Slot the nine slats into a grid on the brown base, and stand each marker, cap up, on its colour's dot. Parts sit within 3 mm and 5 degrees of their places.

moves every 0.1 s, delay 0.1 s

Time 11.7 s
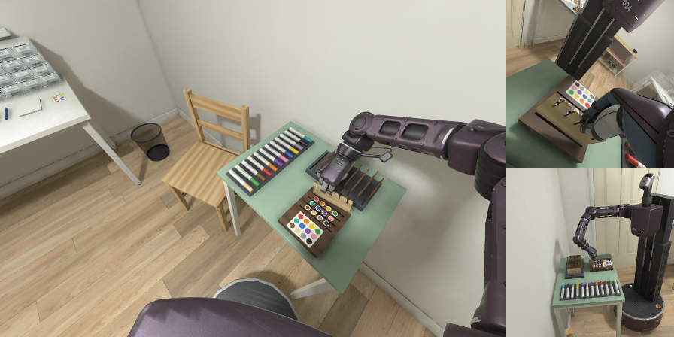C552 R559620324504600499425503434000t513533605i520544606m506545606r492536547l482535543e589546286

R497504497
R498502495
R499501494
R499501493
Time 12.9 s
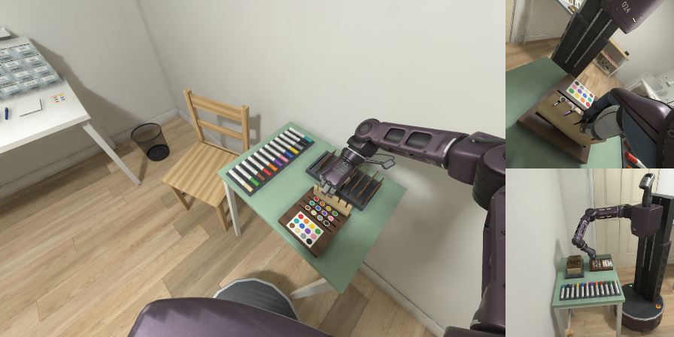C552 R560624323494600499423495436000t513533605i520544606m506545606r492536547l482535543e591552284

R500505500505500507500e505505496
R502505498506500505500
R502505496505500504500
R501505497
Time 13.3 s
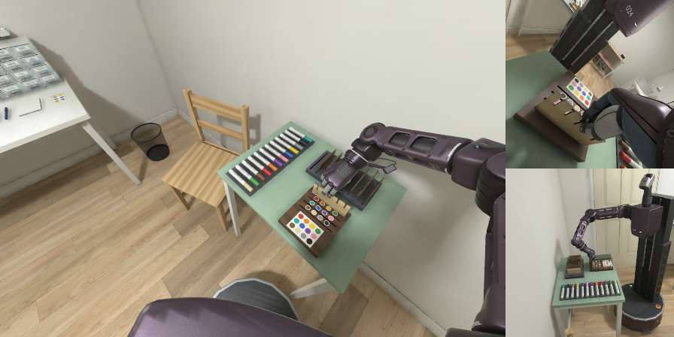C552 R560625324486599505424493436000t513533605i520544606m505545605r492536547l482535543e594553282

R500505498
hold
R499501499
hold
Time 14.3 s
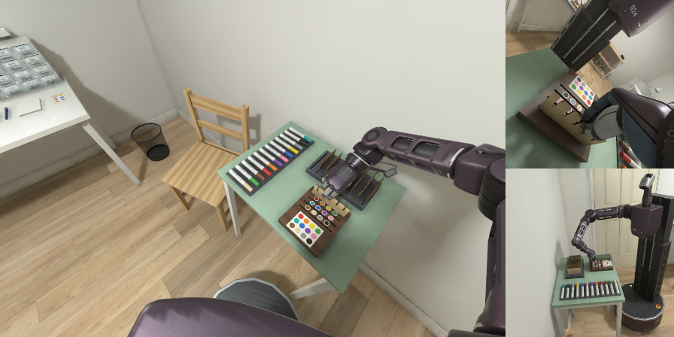C552 R561627323485599506424492436003t513531605i521546606m505547606r492536547l482535543e594554281

Ri500506500r500498503l500500502
Rt500498500m500502500r500499505l500499503
Rr500499503l501498505
Rr500500502
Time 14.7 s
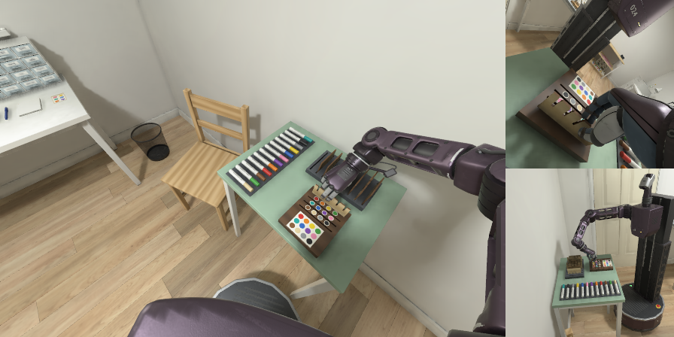C552 R561627323485599506424492436013t513526605i521552606m506552605r492534551l482534546e594554281

Rr500500502l500500502
Rl500500502
Rr500500502
hold
Rr500500502
R500489500500501500500
R500478502500504500500
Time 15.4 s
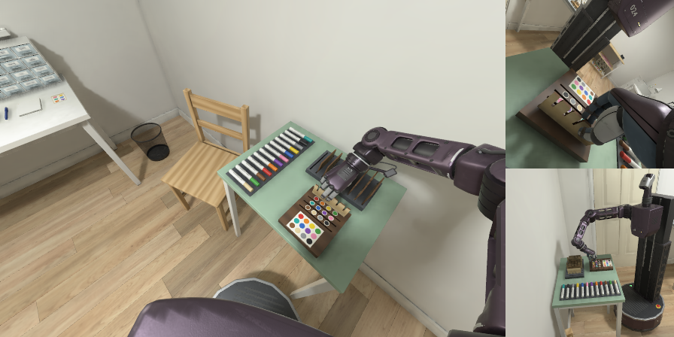C552 R561627323485599506424492436013t513527605i520552606m506551605r492534555l482533550e594554281

R505476509500514500500
R511485517500525500500t500501500i499498500m500499500
R516494524500532501500
R517497526500535501500
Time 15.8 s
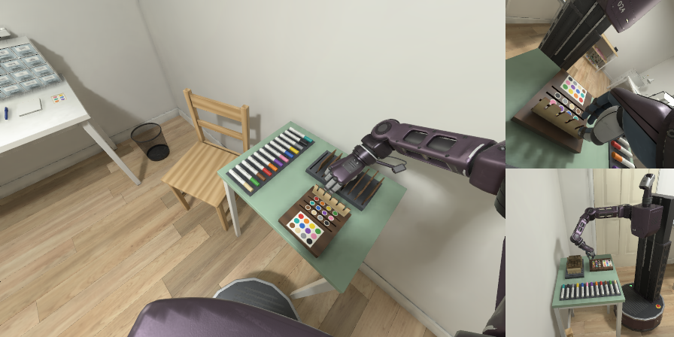C552 R564620328487599509412492454012t513527605i520551606m506551605r492534555l482533550e598551278

R517497526500536501500
R516496526500536500500
R517496526501536500500
R517496527501536500500
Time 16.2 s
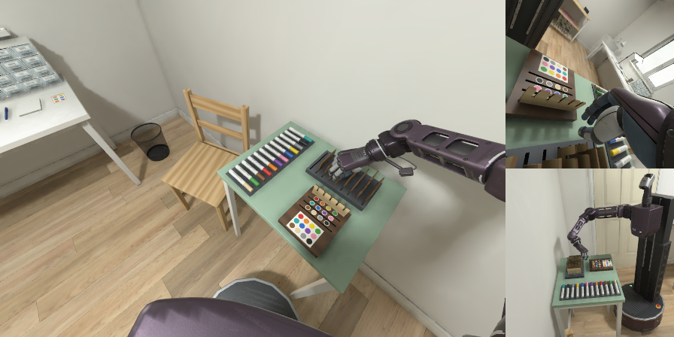C552 R570619338491599513400491498010t513528605i520550606m505551605r492534556l482533550e601552274

R517496527501536501500
R517496527501536501500
R516497526501535500500
R515497526501534500500
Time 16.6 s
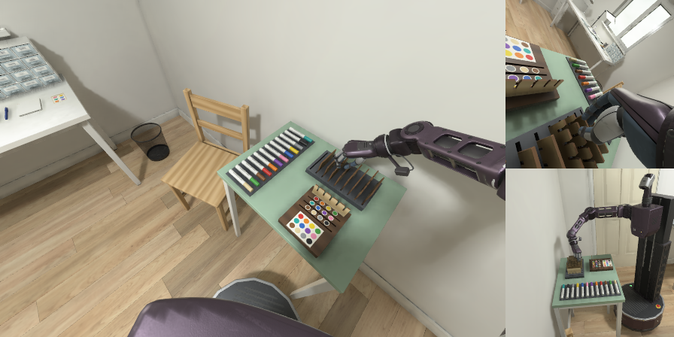C552 R577618348497599517410490543010t513528605i520550606m505551605r492534556l482533550e602551272

R512505521500528500500
R508514515500520500500
R504515507500511499500
hold
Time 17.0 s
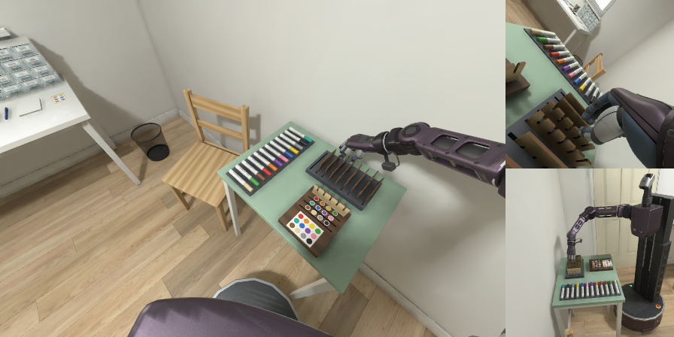C552 R582619355501599517428490569010t513528605i520550606m505551605r492534556l482533550e601551274

hold
R498499499501500500500
Re503513495
R499500500
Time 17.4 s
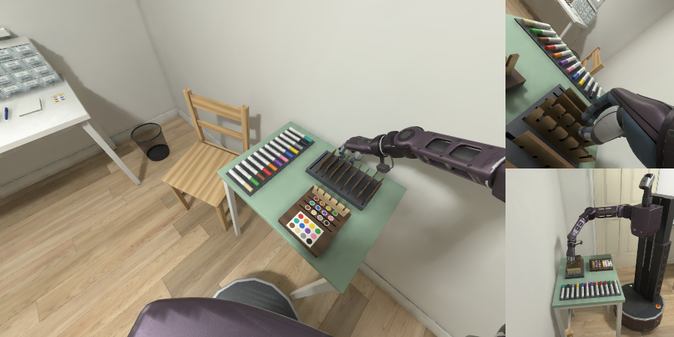C552 R582622356503598517431489571010t513528605i520550606m505551605r492534556l482533550e601553274

hold
hold
hold
R498508499
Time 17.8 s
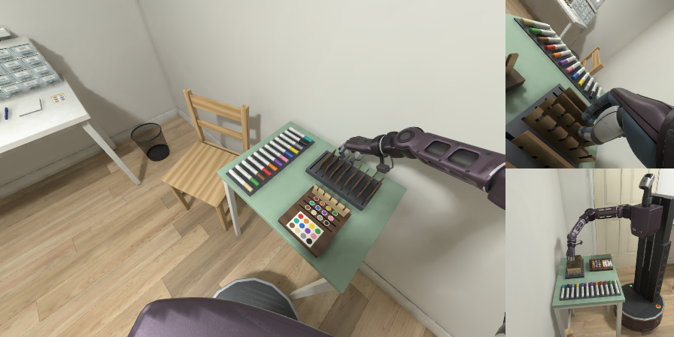C552 R583622356503598517431489571010t513528605i520550606m505551605r492534556l482533550e602555273

R499516499t500505500i500493500m500495500
R499515499
R499507499t500506500i500492499m500495500
Rt500506500m500495500
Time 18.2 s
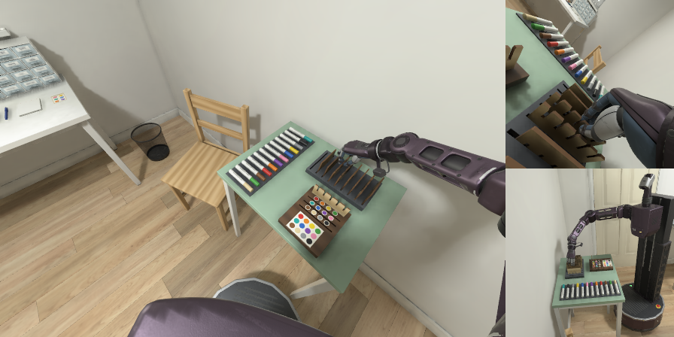C552 R583626356502599517431489571002t513531605i520545606m506546605r492534556l482533550e601558273

Rt500505498i499495498m500498499
Rt501511495i498494497m499497497r500500498l500500498
Rt502515493i498492496m499495496
Ri498492497r500500497l501500498
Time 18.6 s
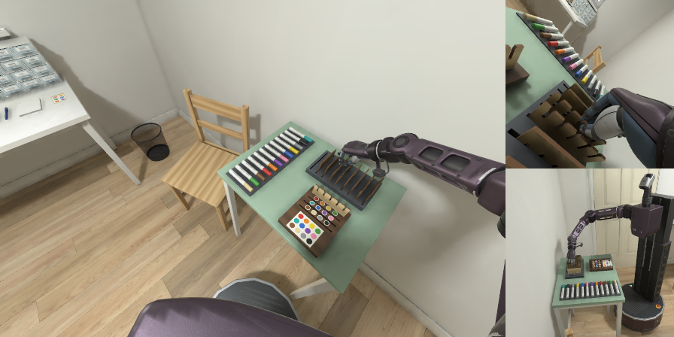C552 R583627356503598517431489571000t513532605i520544606m505545605r492534554l482533549e601558273

Rt501513495l501501498
Rr500500498
Rr500500498l500500498
hold
R498493499m500496498r500500498l500500498
R498481498
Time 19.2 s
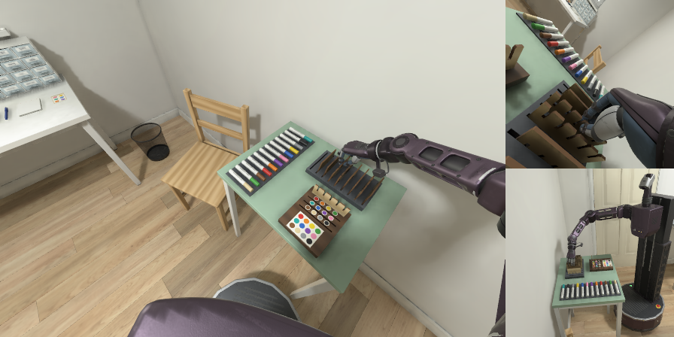C552 R582627356502598517431489571000t513532604i520544606m505545604r492534551l482534546e601558273

R493466494r500500498l500500498
R486454487
R479454480499493499500
R477465475497482498500t502513495m499495498r499501499l500501499
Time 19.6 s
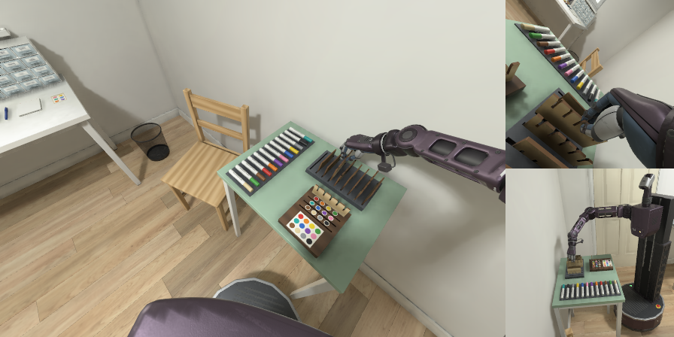C552 R580616354503598517431489571000t512533604i520544606m506545605r492534549l482534544e604550270

R477480473496471497500
R478490473495465497500
R480496474495463498500
R480498474494463498500r500501499l500501500e493505512
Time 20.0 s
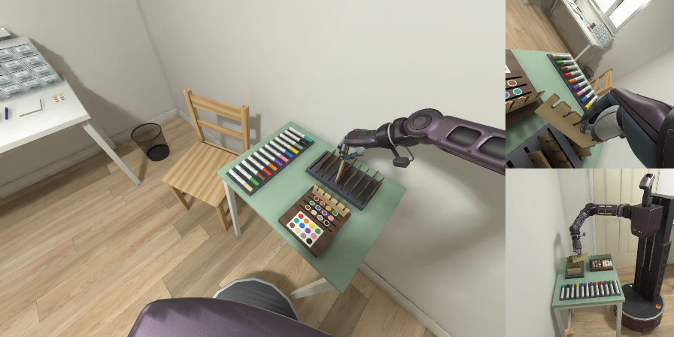C552 R572607345502599514412494548000t512533604i520544606m505545605r491535548l482535543e606546267

R479498474494463498500e491501513
R479497475495463497500e489499516
R479497475495462497500e487496517
R479497474495462497500e486493517
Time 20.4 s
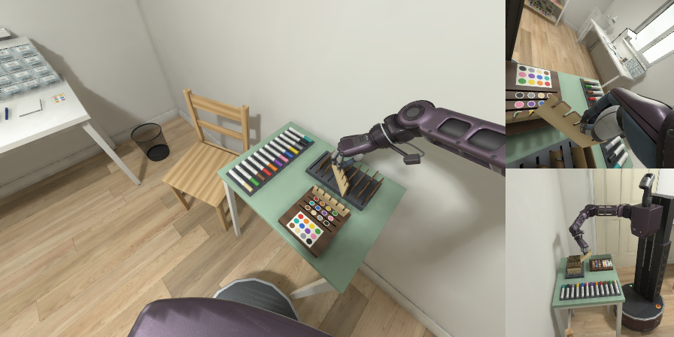C552 R565606334500600507400500497000t512533604i520544606m505545605r491536547l482535543e602547273

R479497474495463497500
R479498474494463497500e483492518
R481506477495466497500e482494519
R484521481496472498500e483501518
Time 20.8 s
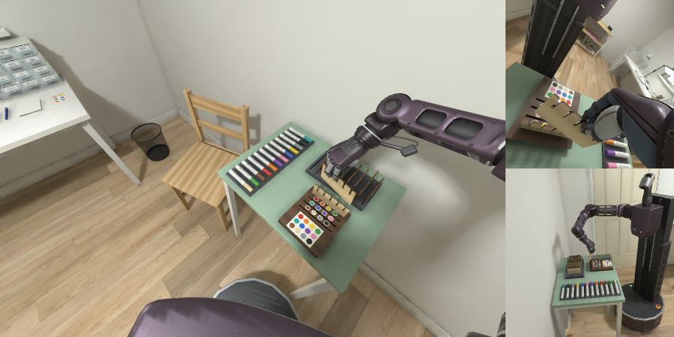C552 R558605325502600502410503457000t512533604i520544606m505545605r491536547l482535543e598544277

R489533487497481499500e485505515
R494537492e489512512
R497529497e493512508
R499516499e497508504
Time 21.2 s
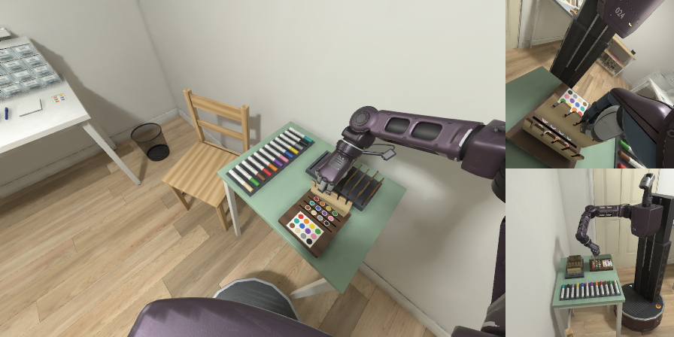C552 R554617320504600498425502433000t512533604i520544606m505545605r491536547l482535543e592547283

Re500502500
hold
hold
hold
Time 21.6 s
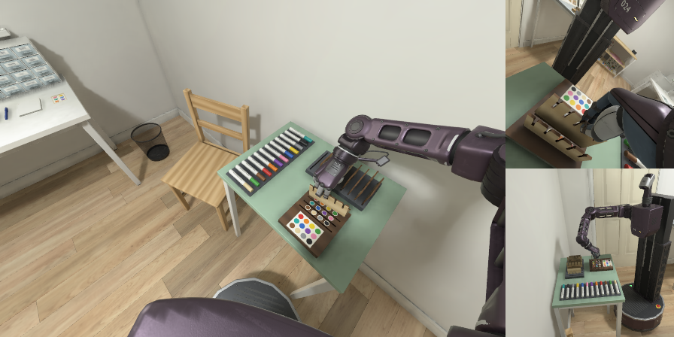C552 R554619320504600499425502433000t512533604i520544606m505545605r491536547l482535543e592547284

R498502499499502500500
R498504499499504500500
R498506499499505500500
R498505499499505500500
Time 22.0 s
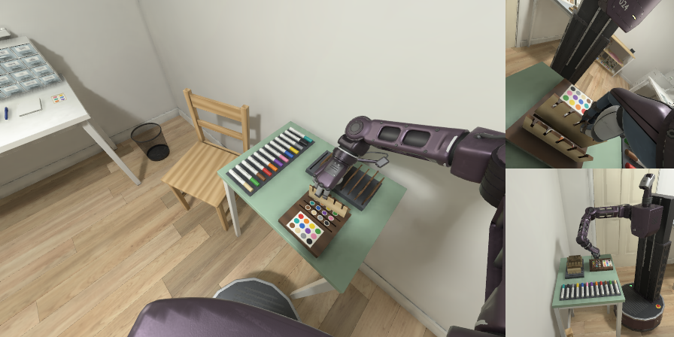C552 R554621320503600497423501436000t512533604i520544606m505545605r491536547l482535543e592548283

R498504497t503513495i498491496m500494497
R498502494
R498501493
R499501493
